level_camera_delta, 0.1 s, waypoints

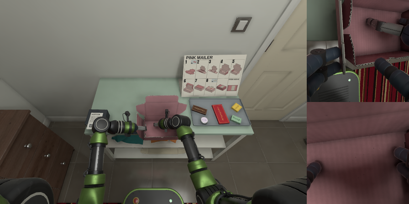R 76 871 436, 4 92 39, 100 -4 -2, 102, tips 0 -60 144, 12 57 147, -12 61 145. L -76 769 355, 43 86 29, 90 -41 -11, 45, tips 0 32 145, 12 -31 146, -12 -30 147. Base. Head 0 54. Camera 891, 0 81 58, 100 0 0

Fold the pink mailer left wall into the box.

R502514497499500499496t500502501i500500500m500496501 L535493512500506499499t500501500i500502500m500500501 B500500500
